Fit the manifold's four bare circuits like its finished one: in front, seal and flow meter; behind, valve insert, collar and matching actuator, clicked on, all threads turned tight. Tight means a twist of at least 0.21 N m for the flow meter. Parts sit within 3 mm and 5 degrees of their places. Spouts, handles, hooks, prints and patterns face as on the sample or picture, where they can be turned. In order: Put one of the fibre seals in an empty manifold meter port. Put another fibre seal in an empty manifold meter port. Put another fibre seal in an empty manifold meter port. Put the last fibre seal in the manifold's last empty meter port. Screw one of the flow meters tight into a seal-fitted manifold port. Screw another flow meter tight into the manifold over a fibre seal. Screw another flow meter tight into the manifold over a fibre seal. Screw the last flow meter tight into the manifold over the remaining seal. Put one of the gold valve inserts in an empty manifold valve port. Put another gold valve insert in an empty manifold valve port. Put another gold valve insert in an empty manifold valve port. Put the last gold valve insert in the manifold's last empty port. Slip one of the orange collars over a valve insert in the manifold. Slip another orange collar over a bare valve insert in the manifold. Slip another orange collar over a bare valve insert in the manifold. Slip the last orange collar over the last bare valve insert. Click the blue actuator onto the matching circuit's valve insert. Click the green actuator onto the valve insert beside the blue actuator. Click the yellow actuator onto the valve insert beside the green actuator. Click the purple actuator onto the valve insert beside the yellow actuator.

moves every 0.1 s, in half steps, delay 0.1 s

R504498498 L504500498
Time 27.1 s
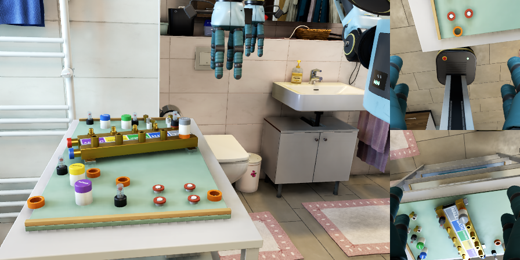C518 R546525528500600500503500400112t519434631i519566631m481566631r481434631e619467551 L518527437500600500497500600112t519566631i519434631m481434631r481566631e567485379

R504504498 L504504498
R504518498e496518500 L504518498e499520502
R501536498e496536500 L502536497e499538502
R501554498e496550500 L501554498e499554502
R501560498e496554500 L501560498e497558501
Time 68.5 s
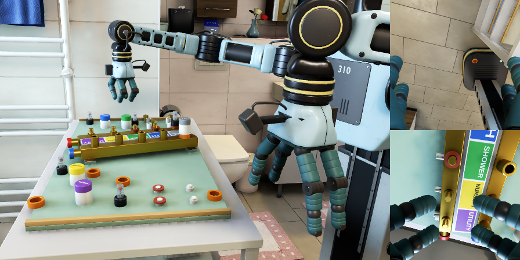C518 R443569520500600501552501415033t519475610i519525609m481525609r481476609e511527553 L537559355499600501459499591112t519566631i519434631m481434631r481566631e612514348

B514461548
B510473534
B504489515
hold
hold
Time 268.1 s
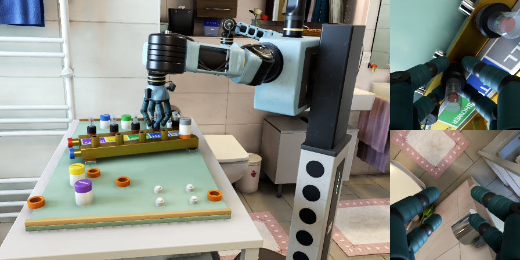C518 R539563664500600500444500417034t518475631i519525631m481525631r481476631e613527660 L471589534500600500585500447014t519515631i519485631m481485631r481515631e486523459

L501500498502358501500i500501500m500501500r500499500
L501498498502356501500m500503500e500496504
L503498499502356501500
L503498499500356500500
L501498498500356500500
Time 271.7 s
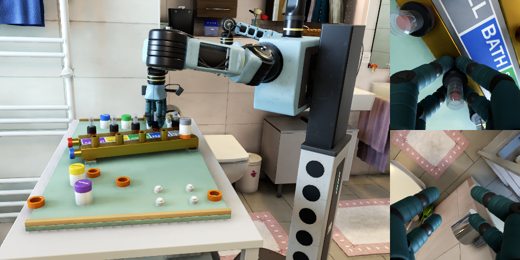C518 R539563664500600500444500417034t518475631i519525631m481525631r481476631e613527660 L471588534500600500485500401000t518507632i519491631m481492632r481510631e486521460

L501500498500600500500r500495500e499496506
L501500498500624500500t500481490i500524485m500526485r500476486
L501500498500636500500t500467477i500542462m500544462r500459463
L501500498500642500500t500461465i500547440m500549440r500453441
L503496499500644500500t499466469i500546443m500544444r500456445
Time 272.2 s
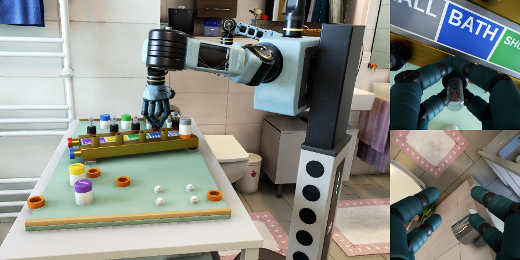C518 R539563665500600500443500417034t518475631i519525631m481525631r481476631e613528660 L471589534500600500420501439000t520501628i519495630m481498629r481504630e486521460

L503498499499644502500t498468471i500546442r500456444e498498503
L501498498499644502500t498469472
L501498498499644502500
L501498498500644500500i500547441
L501498498500644500500e499500502
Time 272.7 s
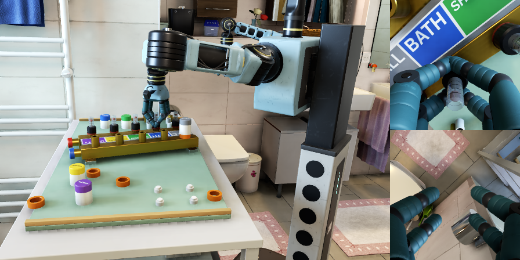C518 R539563665500600500444500417034t518475631i519525631m481525631r481476631e613527660 L471589534500600500407500538000t520499626i519494631m481498629r481504630e486522460

L501498498500644500500
L501498498500644500500m500543446
L501498498500644500500e500496500
L501498498500644500500
L500498500500644500500i500548440
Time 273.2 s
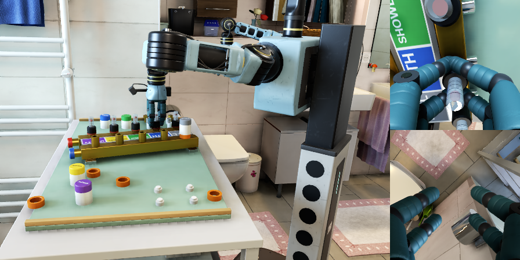C518 R539563665500600500443500417034t518475631i519525631m481525631r481476631e613527660 L471589534500600500486500599000t520499626i519494631m481499629r481505630e485522460

L500498500500644500500
L500498500500644500500m500542447
L500498500500644500500r500454443e500496500
L502496501500644500500
L502496501500644500500
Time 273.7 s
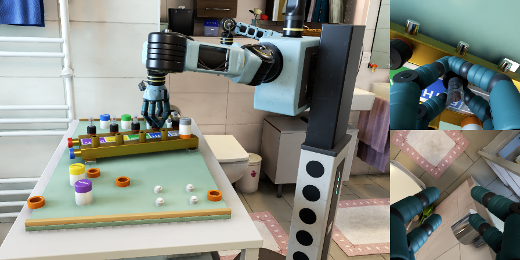C518 R539563664500600500444500417034t518475631i519525631m481525631r481476631e613527660 L471589534500600500578500562000t520499626i519493632m481500628r481506631e485523459

L502498501500644500500
L502498501500644500500r500453442
L503496499500644500500t498469473e499498506
L503496499498644499500m500542448
L503496499498644499500
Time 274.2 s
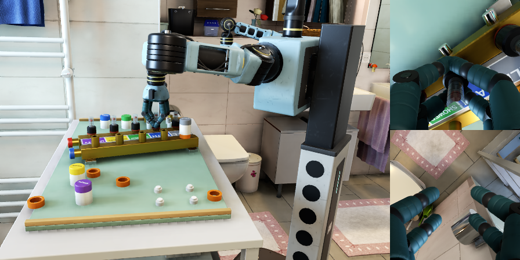C518 R539563664500600500444500417034t518475631i519525631m481525631r481476631e613527660 L471589534500600500593500464000t520499626i519493632m481500628r481507631e486523459

L503498499500636500500i500549439
L503498499500620500500r500452441
L503498499500590500500
L503496499500552500500
Lt498470475i500548443m500541451r500453444
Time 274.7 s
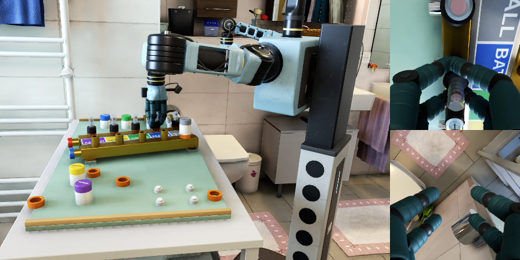C518 R539563665500600500443500418034t518475631i519525631m481525631r481476631e613527660 L471589534500600500534500406000t520499626i519493632m481500627r481508632e485524459

Lt498474480i500546453m500538461r500455454
Lt498477484i500542461m500534468r500459462
hold
Lt499478485i500542462m500532471r500460464
Lt499486491i500534474m500524482r500467475
L504498498500494500500t499502500i500513491m500502497r500488492
L504498498500476500500t498514504i500495499m500485504r500504499e499492506
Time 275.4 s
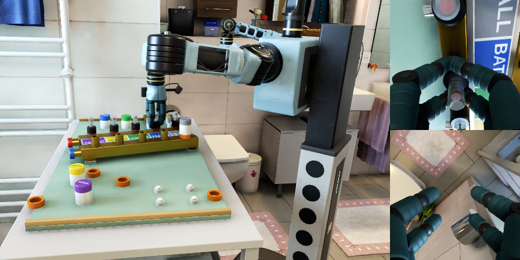C518 R539563665500600500444500417034t518475631i519525631m481525631r481476631e613527660 L471589534500600500529500404000t521499626i519492632m481502627r481508632e485524459

L504498498500452500500t498515504i500493499m500484504r500506499
L503496499500416500500t499513504i500494500m500487504
L503498499500388500500t499507502m500490502
L500500500500368500500t499502501m500495501
L501500498499360502500m500499500e499496502
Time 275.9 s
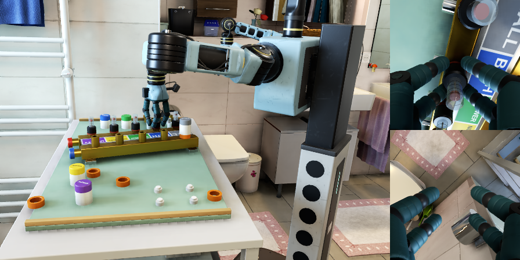C518 R539563664500600500443500417034t518475631i519525631m481525631r481476631e613527660 L471589534501600500565500424012t519515631i519486631m481486631r481514631e486523459

L501500498499358502500
L503498499500356500500
L503498499502356501500
L501498498502356501500e500494504
L501500498500356500500
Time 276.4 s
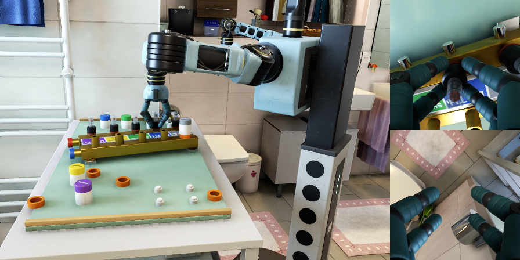C518 R539563665500600500444500417034t518475631i519525631m481525631r481476631e613528660 L471589534500600500599500516013t518515631i519485631m481485631r481515631e485523460

L501500498500356500500
L501500498500356500500
L501498498500356500500
L503498499500358500500e500494500
L503498499500358500500
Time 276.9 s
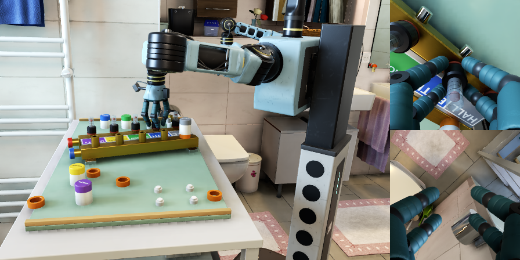C518 R539563665500600500444500417034t518475631i519525631m481525631r481476631e613527660 L471589534500600500536500593013t518515631i519485631m481485631r481515631e485523459

L503498499499356502500
L501500498500356500500
L501500498500356500500e499496502
L501500498500356500500
L501498498500356500500
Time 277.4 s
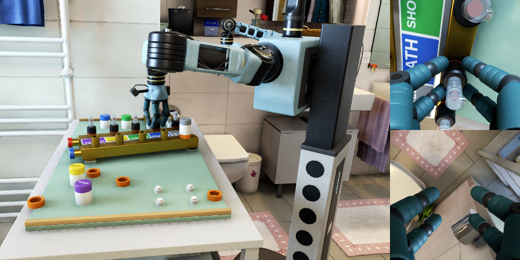C518 R539563665500600500443500417034t518475631i519525631m481525631r481476631e613527660 L471589534500600500438500579013t518515631i519485631m481485631r481515631e486522459

L503498499500356500500
L503498499500356500500e499492506
L503500499500356500500
L501500498500358500500
L501500498500358500500
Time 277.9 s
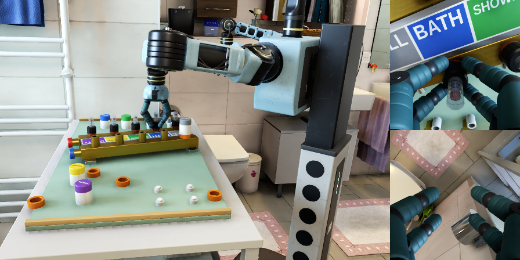C518 R539563665500600500443500417034t518475631i519525631m481525631r481476631e613527660 L471589534500600500401500486013t518515631i519485631m481485631r481515631e486521460

L501498498500356500500
L501498498500358500500e499496502
L501498498500372500500
L503500499500394500500
L503500499500430500500
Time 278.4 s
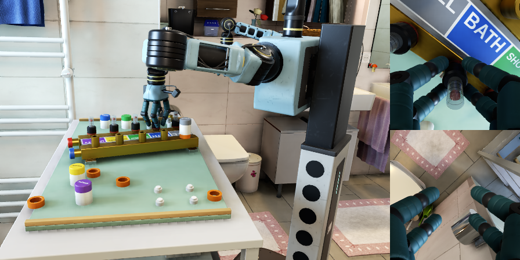C518 R539563664500600500444500417034t518475631i519525631m481525631r481476631e613527660 L471589534500600500459500409013t518515631i519485631m481485631r481515631e486521460

hold
hold
hold
hold
hold
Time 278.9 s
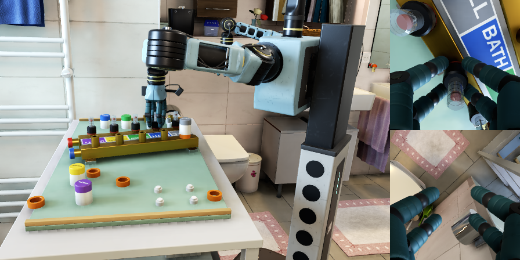C518 R539563665500600500443500417034t518475631i519525631m481525631r481476631e613527660 L471589534500600500488500401013t518515631i519485631m481485631r481515631e485521460

Lt500495500i500505500m500505500r500496500
L501498498502500501500
Lt500494500i500505500r500496500
L501498498500504500500t500494500i500505500m500505500r500496500
L501500498500522500500t500498500i500505500m500505500r500495500
L501500498500548500500t500500499i500500499m500505500
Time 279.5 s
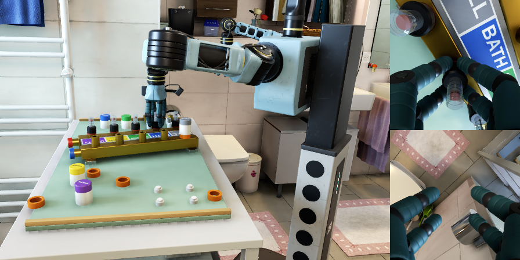C518 R539563664500600500443500417034t518475631i519525631m481525631r481476631e613527660 L471589534500600500487500401003t518509632i519490632m481490631r481511631e486522459

L500500500500582500500t500490495i500514493m500512494r500487494e499496502
L501500498500612500500t500474484i500536474m500533475r500466475
L501498498500632500500t500464471i500547451m500545451r500455452
L501496498500640500500t500466469i500545446m500543447r500457448
L501496498500644500500t499467470m500542448r500458449e499496502
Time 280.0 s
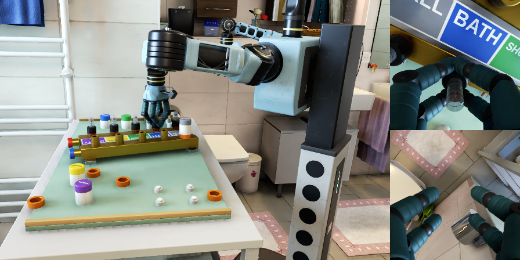C518 R539563665500600500444500417034t518475631i519525631m481525631r481476631e613527660 L471589534501600500427501432000t520501628i519496629m481498628r481503628e486522460

L503496499501644503500i500545445
L503496499501644503500t498469473
L503496499502644501500i500546444
L501496498500644500500e500496500
L501498498500644500500
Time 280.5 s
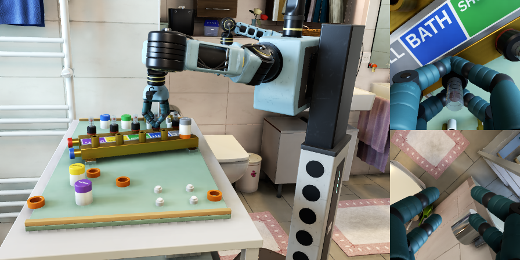C518 R539563664500600500444500417034t518475631i519525631m481525631r481476631e613527660 L471589534500600500404500528000t520500627i519495630m481498628r481503628e486522460

L501498498500644500500i500546443
L501498498500644500500
L501496498502644501500
L501496498502644501500e501500498
L501498498500644500500i500547442
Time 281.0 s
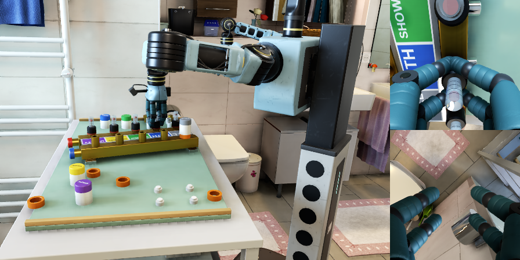C518 R539563665500600500443500417034t518475631i519525631m481525631r481476631e613527660 L471589534500600500475500597000t520500626i519494631m481498628r481503628e485522460

L501498498500644500500
L501498498500644500500
L501496498500644500500e500498500
L501496498500644500500
L501496498500644500500
